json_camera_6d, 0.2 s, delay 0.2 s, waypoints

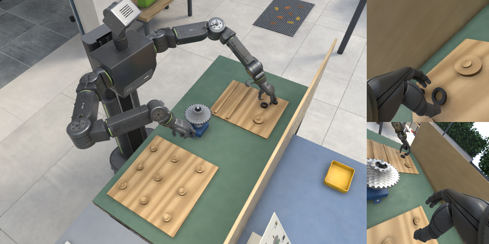R -2 55 1299, 4 62 78, 100 0 -5, 60, tips 12 3 105, 20 76 105, 5 76 105, -8 34 55, -18 33 50. L 447 -118 1617, 6 64 77, -83 -39 39, 49, tips 13 -9 105, 20 -70 106, 5 -70 105, -9 -34 55, -18 -33 50. Base. Camera 1259, -4 -62 -78
{"right": {"position": [-0.002, 0.055, 1.299], "rotation": [0.035, -0.783, 0.621, 0.999, 0.003, -0.053], "gripper": 0.060, "thumb": [0.012, 0.003, 0.105], "index": [0.020, 0.076, 0.105], "middle": [0.005, 0.076, 0.105], "ring": [-0.008, 0.034, 0.055], "little": [-0.018, 0.033, 0.050]}, "left": {"position": [0.447, -0.118, 1.617], "rotation": [-0.549, 0.665, -0.506, -0.834, -0.392, 0.389], "gripper": 0.049, "thumb": [0.013, -0.009, 0.105], "index": [0.020, -0.070, 0.106], "middle": [0.005, -0.070, 0.105], "ring": [-0.009, -0.034, 0.055], "little": [-0.018, -0.033, 0.050]}, "base": [0.000, 0.000, 0.000]}

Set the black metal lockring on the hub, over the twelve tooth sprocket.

{"right": {"position": [-0.002, 0.055, 1.299], "rotation": [0.019, -0.784, 0.620, 0.999, -0.010, -0.044], "gripper": 0.059, "thumb": [0.013, 0.004, 0.105], "index": [0.020, 0.076, 0.105], "middle": [0.005, 0.076, 0.105], "ring": [-0.008, 0.034, 0.055], "little": [-0.018, 0.033, 0.049]}, "left": {"position": [0.446, -0.096, 1.638], "rotation": [-0.554, 0.665, -0.500, -0.830, -0.397, 0.392], "gripper": 0.049, "thumb": [0.013, -0.008, 0.105], "index": [0.020, -0.070, 0.106], "middle": [0.005, -0.070, 0.105], "ring": [-0.009, -0.034, 0.055], "little": [-0.018, -0.033, 0.049]}, "base": [0.000, 0.000, 0.000]}
